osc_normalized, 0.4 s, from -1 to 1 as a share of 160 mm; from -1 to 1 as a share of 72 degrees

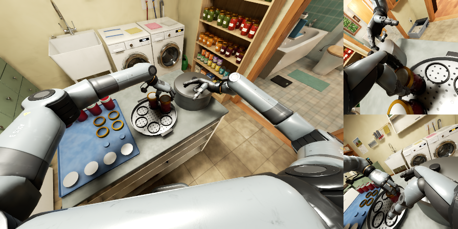R 588 -184 200, -16 89 -42, 98 18 0, 96, tips 17 -13 122, 29 106 123, 6 107 124, -13 40 67. L 623 -45 126, 4 0 -100, 2 100 0, 64, tips 16 -6 124, 27 -86 125, 6 -88 125, -14 -43 56. Camera 124 -11 643, 58 -9 -81, -15 -99 0

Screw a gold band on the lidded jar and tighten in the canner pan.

[0.000, 0.001, 0.000, 0.000, 0.000, 0.000, -1.00, 0.000, 0.000, 0.000, 0.000, 0.000, 0.000, 0.000, 0.000, 0.000, 0.000, 0.000, 0.000, -0.010, 0.000, -0.085, -0.001, -0.004, 0.000, -0.02, 0.011, 0.000, 0.001, 0.000, 0.000, 0.000, 0.000, 0.002, 0.006, 0.000, 0.000, 0.000]
